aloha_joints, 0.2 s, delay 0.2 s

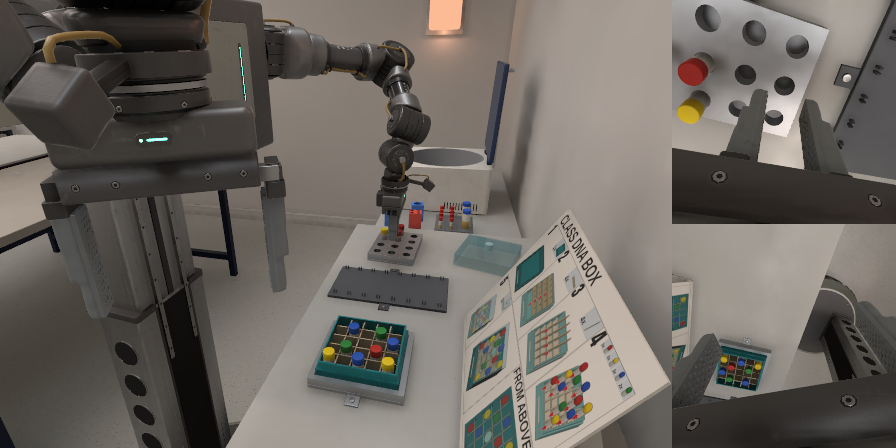R joints 145 59 -134 131 -77 23 -148, 380 -399 1241, 0 0 -100, -84 -55 0, 110. L joints 83 58 -122 121 -57 -22 -27, 355 374 940, 0 0 -100, 8 -100 0, 28. Torso joints 906. Base. Camera 567 -594 1391, -33 86 -39, 94 35 -3
[1.447, 1.005, -2.135, 2.113, -1.003, -0.387, -0.475, 0.25, 2.527, 1.025, -2.332, 2.294, -1.348, 0.397, -2.590, 1.00, 0.906, 0.000, 0.000, 0.000]

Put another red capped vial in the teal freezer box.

[1.453, 1.191, -2.127, 2.006, -0.965, -0.308, -0.758, 0.25, 2.524, 1.026, -2.335, 2.290, -1.347, 0.393, -2.594, 1.00, 0.906, 0.000, 0.000, 0.000]
